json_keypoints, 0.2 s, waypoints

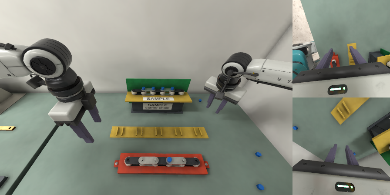R 550 -287 85, 19 -19 -96, 69 73 0, 36. L 341 219 143, 0 0 -100, 99 11 0, 70. Base. Camera 153 9 489, 73 8 -68, 11 -99 0
{"right": {"points": [526.7, -264.5, 200.2, 530.9, -307.6, 84.9, 569.1, -267.0, 84.6]}, "left": {"points": [340.4, 219.2, 262.8, 385.4, 224.2, 142.9, 296.0, 214.6, 142.7]}, "base": [0.0, 0.0, 0.000]}

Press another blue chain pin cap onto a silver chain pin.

{"right": {"points": [633.4, -267.4, 190.7, 639.4, -309.0, 75.0, 675.4, -266.4, 74.9]}, "left": {"points": [339.6, 219.6, 262.7, 384.8, 223.9, 142.9, 295.3, 214.8, 142.5]}, "base": [0.3, 0.0, 0.000]}
